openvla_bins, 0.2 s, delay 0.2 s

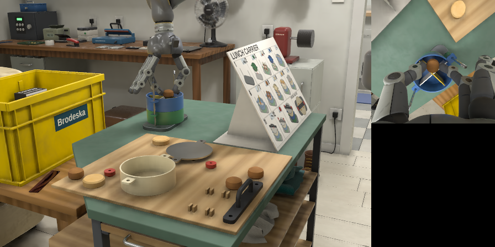R -57 -115 1330, 6 99 13, -94 10 -33, 30, tips 0 -28 176, 30 112 168, 0 25 177, -30 111 168. Base. Camera 415, -2 -95 -30

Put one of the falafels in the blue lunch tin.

128 128 128 128 128 128 25 128 128 128 128 127 129 128 129 128 128 127 129 128 128 128
